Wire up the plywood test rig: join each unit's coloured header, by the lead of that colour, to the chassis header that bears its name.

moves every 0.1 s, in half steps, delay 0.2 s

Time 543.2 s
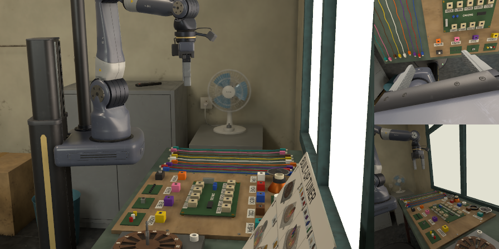C513 R499553635500600500505500400110e432474683

hold
B496496500
B487487500
B477477499
B472471499
B475474499
B485485500
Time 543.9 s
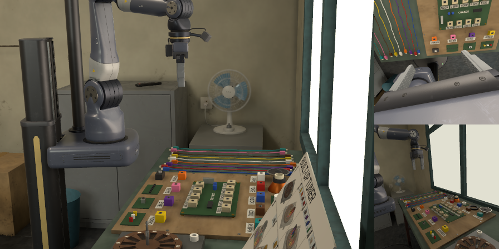C513 R493553628500600500504500400110e427474677

hold
hold
hold
hold
hold
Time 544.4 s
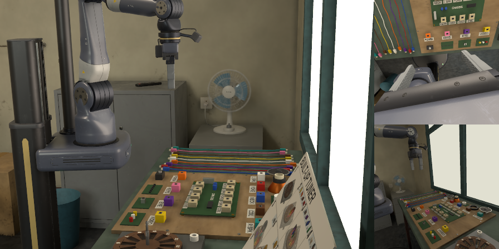C513 R488553622500600500504500400110e421474670

R500502500
R500512500e500512500
R500524500e500526500
R500536500e500538500
R500546500e500542500
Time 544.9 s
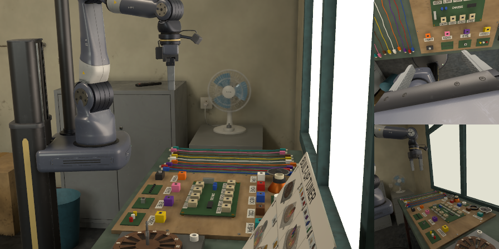C513 R488555622500600500504500400110e421475670

R500552500e501542499
R499546499e501540499
R499540499e500540500
R500538500e499540501
R500538500e500540500
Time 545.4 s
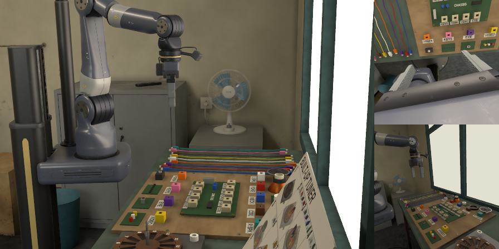C513 R487567622500600500504500400110e421486670

R500538500e500540500
R500540500e500540500
R500538500e500540500
R500538500e499540501
R500540500e499540501
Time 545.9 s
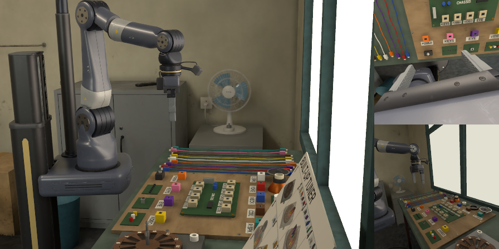C513 R488578622500600500504500400110e421497670

R500540500e500540500
R500536500e499540501
R500528500e497540503
R499516501e497528503
hold
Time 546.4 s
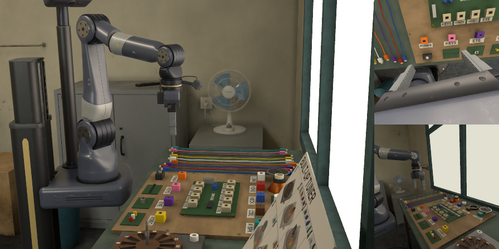C513 R488589622500600500504500400110e421509670

R499500499
hold
hold
hold
R501504507500500500460
R502508520501500501460
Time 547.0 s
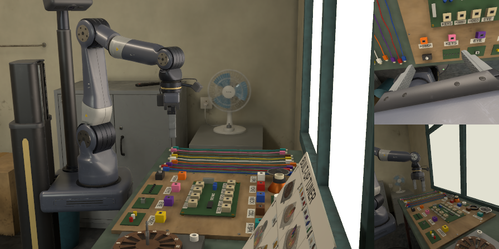C513 R487590622500600500504500400110e421512670

R506518547501502510460
R509530571504506521460
R509542585507512540460
R507548587510518557460
R506552585508518564460
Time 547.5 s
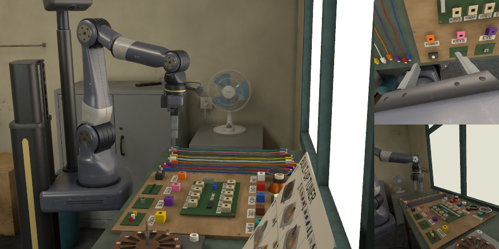C513 R489594632492600501502501400079e422512670

R502556584506516568463
R496564578505516567500
R492572571502514561500
R487574556502510540500
R485572542501506518500
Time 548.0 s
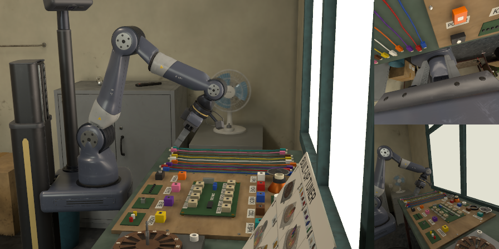C513 R490609655439578512484503401034e455521664

R484556524
R488542511
R491524503501500499500
R496510501
R497502500
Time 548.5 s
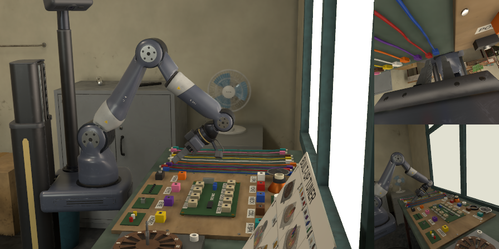C513 R486626665425564516479500402024e470530665

hold
hold
R502510496500496500490
R500520494500492500500
R494520497
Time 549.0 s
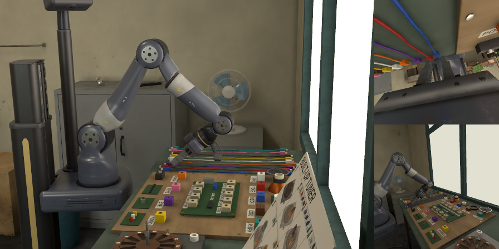C513 R486628665425564516480500402023e471530665

R486516502
R483512502
R486510500
R490506493
R493502484
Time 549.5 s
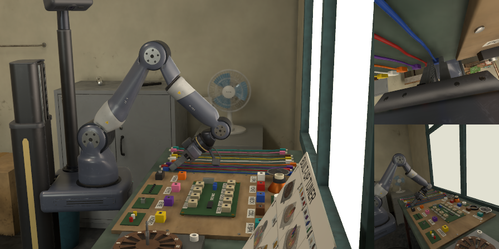C513 R484633665424564513483500401014e473532665

hold
R497500497500500500510
R498500504
R500500506
R500500506
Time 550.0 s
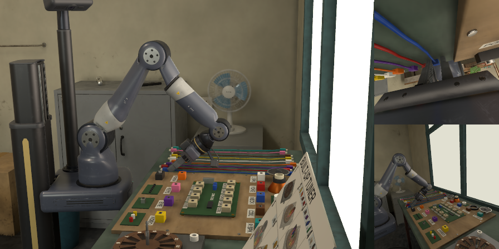C513 R483633663424564514483500402023e472532664

hold
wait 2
R499500501
R494500503501502499500
R484500504
R476502504
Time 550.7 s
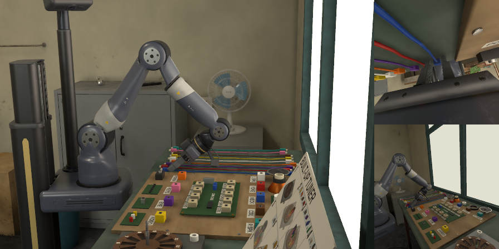C513 R483633664425564513483500402024e473532664

R479502504
hold
R491502503
R494502500501502501476
hold
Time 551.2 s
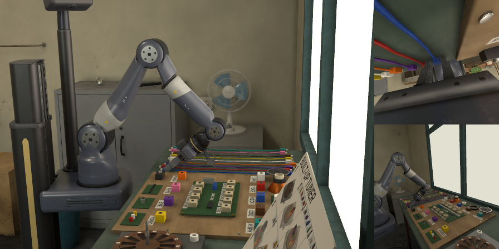C513 R479633665425565514482500402023e471530665

R496502501500500500500
hold
hold
hold
hold
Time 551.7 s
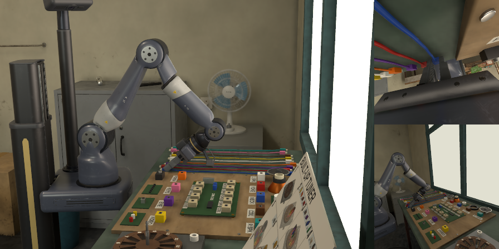C513 R479633665424564514482500402015e471530665

hold
R499492501
R499478501
R499446499
R499416499500500497500
R497394500499500493500
R494384500498500486500
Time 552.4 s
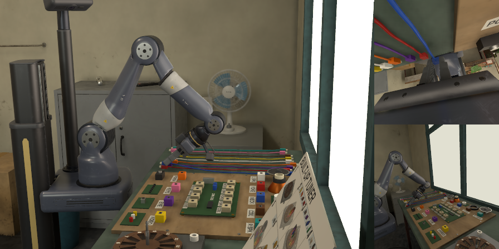C513 R479625665425565514482501402015e467527665

R493378501497500473500
R494378500496500460500
R496378498493500455500
R497380494493500452500
R512390483493500455500
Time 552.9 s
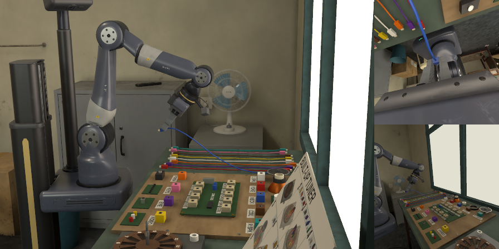C513 R478593665444582512482502402015e437514670

R528406468494500459500
R547438450494500462500
R564468434493500463500
R576498423493498463500
R583520419493498460500
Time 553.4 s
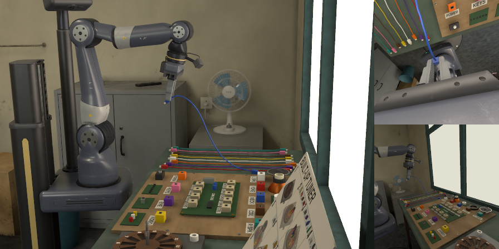C513 R485569657482598506483503402015e414512673

R583536419493500457500
R583546419493500455500
R580550422492500453500
R579556423492500453500
R577560424492500453500
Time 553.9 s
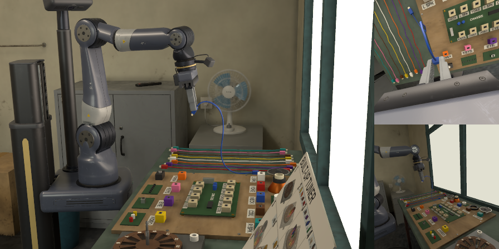C513 R507576635520598500485503401015e419512672

R576562426490500454500
R571566430491500459500
R563572438494500467500
R544580456496502479500
R522584477498502489500
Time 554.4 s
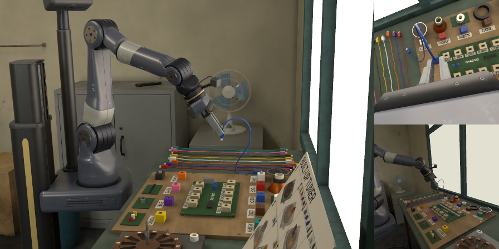C513 R528593615557582493486501401015e428513665

R509586492
R501580499
R499566501
R499548501
R499528501
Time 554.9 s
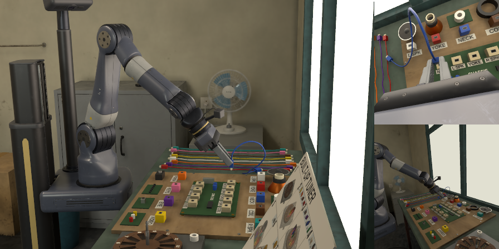C513 R532614610563577492486501401015e441517655

R499512501
hold
hold
R500500500
hold
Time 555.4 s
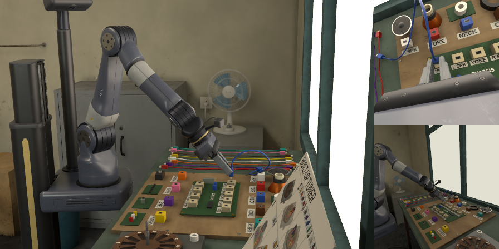C513 R532620610563577492486501401015e444519653

hold
hold
hold
hold
hold
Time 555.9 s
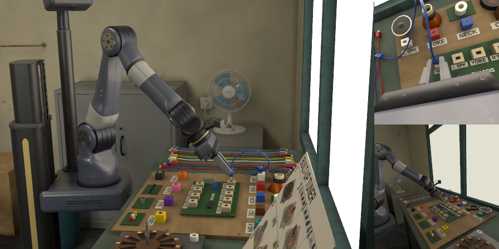C513 R532620610563577492486501401015e444519653

hold
hold
hold
hold
hold
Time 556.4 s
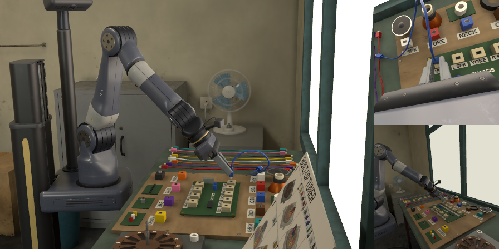C513 R532620610563577492486501401015e444519653

hold
hold
hold
R499502499500500497500
R497506497
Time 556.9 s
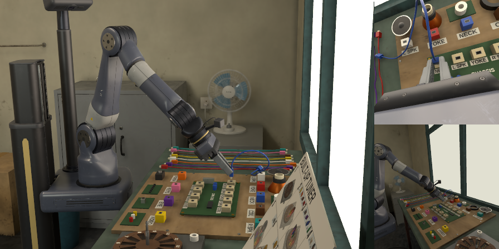C513 R532620610563577492486501401015e444519653

R497508497499498499500
R499508499
R500508500
R500510500
R500516500
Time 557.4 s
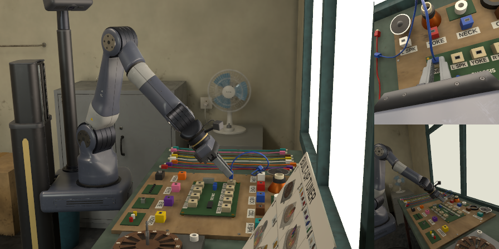C513 R532622610564576492487501401015e445519652

R500522500
R500532500
R500536500
R499528499
R499526499
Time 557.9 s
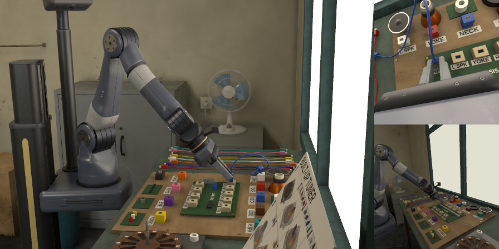C513 R532624610566575492487500401015e447520650

R500518500
R500508500
R500502500
R499496499
R499494499
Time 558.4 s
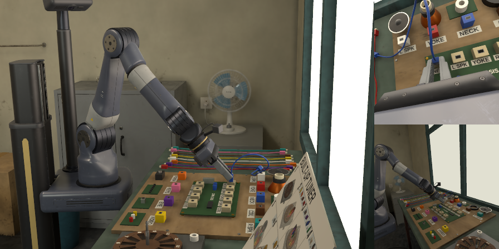C513 R532624610565576492487500401015e446520651

hold
hold
R497494500500502500510
R497494500500502500509
hold
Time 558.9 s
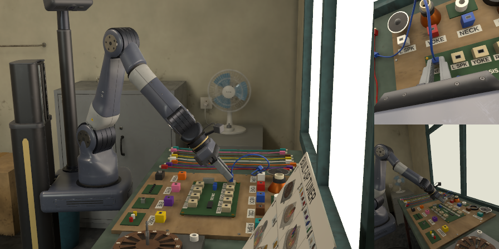C513 R532624610564577492487501401015e446520651

hold
R496498501
R490490501
R476466504
R456436506
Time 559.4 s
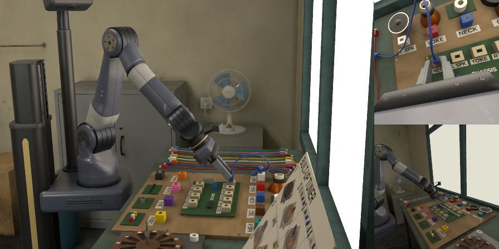C513 R532623610564577491486501401024e446519651

R447410508506502500500
R452392507516510499500
R471394508531520501500
R494404511549532503500
R518430522559538505500
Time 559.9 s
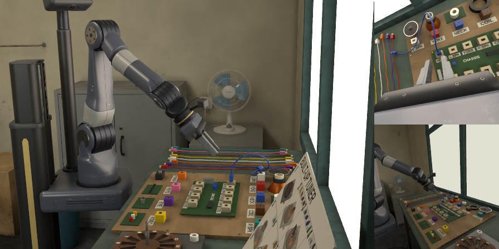C513 R520601611564577494480509402024e430514661

R536454538562540508500
R547472552562542510500
R549488555560542515500
R551498557560542517500
R551506557559542519500
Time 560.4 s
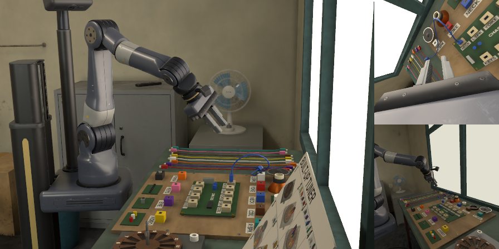C513 R528586621560579514446553434024e429513663

R549512555556540521500
R548518554557540526500
R547526552556540527500
R544534549553540530500
R538542546553540533500
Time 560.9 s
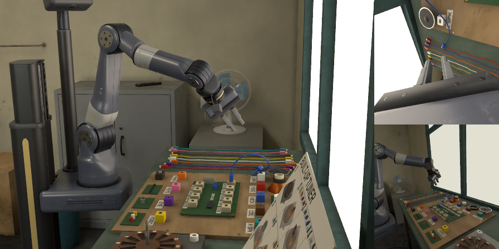C513 R542590636553577535419558494024e441517658

R534550542553540536500
R533560538550536538500
R530574538547534538500
R526584533536528532500
R522590529521516519500
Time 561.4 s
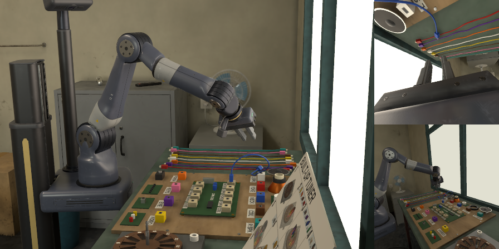C513 R553604648544572554413518546024e457524652

R516580523508506506500
R508564514
R504540507
R501518504
R499506501
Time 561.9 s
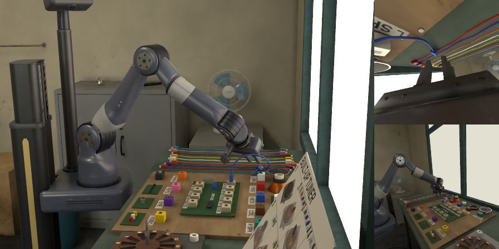C513 R557625654541569560418500557024e471534648

hold
R499500499
hold
hold
hold
hold
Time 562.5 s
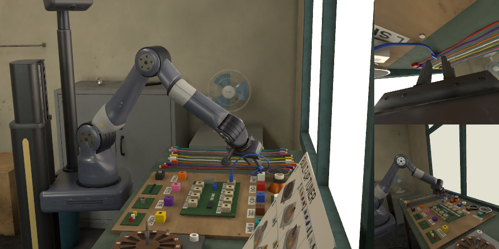C513 R558627655541569560418500557024e472535648

R499496501
hold
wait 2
R500502503492500486500
R500504506484500474500
R497504508481500468500
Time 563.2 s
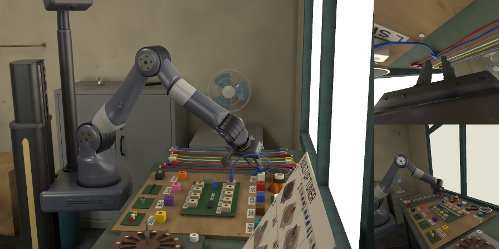C513 R558627655542569559418502557024e472535648

R500506508483502470500
R508514512489502483500
R515518516
R517518515
R512514510
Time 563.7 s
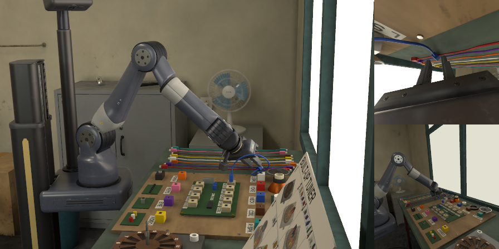C513 R559630658557565550421528555024e469532651

R507510507
R503504506
R500502503500500500476
hold
hold
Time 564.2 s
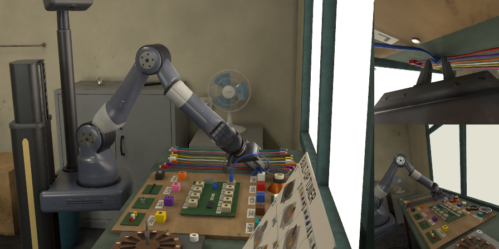C513 R561633660557565550421528555023e472534652

R500498500
hold
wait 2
R499488499
R497474500
R497440500
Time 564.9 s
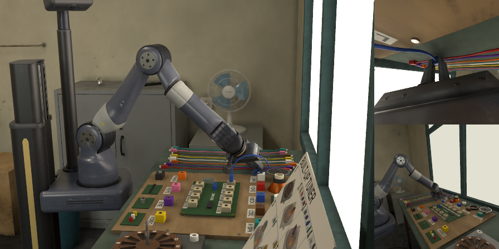C513 R562633660557565550421527555011e473534652

R499406501496500501500
R499384501487500504500
R499378499479500506500
R496388487469500510500
R495402469461500512500
